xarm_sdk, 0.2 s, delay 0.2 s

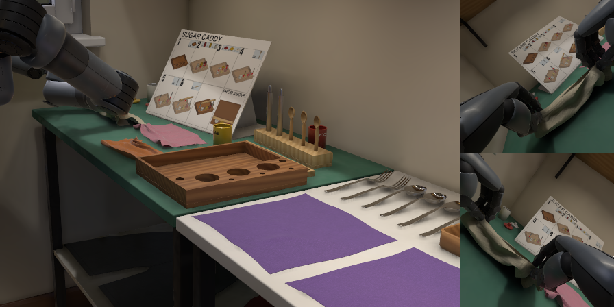R 600 102 853, 41 -7 -91, 89 -16 42, 0, tips 19 44 121, 25 59 123, 6 51 126, -13 49 121. L 662 269 855, 35 -18 -92, -81 44 -40, 0, tips 19 -50 118, 25 -61 126, 6 -54 124, -13 -51 121. Base. Camera -591 -1311 1264, 74 61 -29, 64 -77 2
right.set_servo_cartesian([600.2, 102.3, 852.7, 155.4, -0.3, 80.0])
right.set_gripper_position(0)
right.move_thumb(19.2, 44.0, 120.9)
right.move_index(24.6, 58.5, 123.0)
right.move_middle(5.6, 50.9, 125.9)
right.move_ring(-12.7, 48.6, 121.3)
left.set_servo_cartesian([661.8, 269.5, 855.4, -156.7, 0.4, -118.4])
left.set_gripper_position(0)
left.move_thumb(19.4, -50.1, 117.9)
left.move_index(24.8, -61.4, 125.6)
left.move_middle(5.6, -53.7, 123.8)
left.move_ring(-12.9, -50.6, 121.2)
base.move(0.0, 0.0, 0.0)

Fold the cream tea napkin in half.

right.set_servo_cartesian([574.9, 111.7, 833.1, 151.7, -0.4, 80.0])
right.move_thumb(22.2, 72.7, 104.7)
right.move_index(23.6, 42.4, 115.9)
right.move_middle(5.6, 36.3, 117.9)
right.move_ring(-12.8, 48.6, 121.3)
left.set_servo_cartesian([636.8, 277.4, 833.6, -153.2, 0.1, -118.4])
left.move_thumb(21.5, -71.1, 105.6)
left.move_index(22.8, -35.8, 114.2)
left.move_middle(5.6, -44.3, 118.6)
left.move_ring(-12.9, -50.0, 121.2)
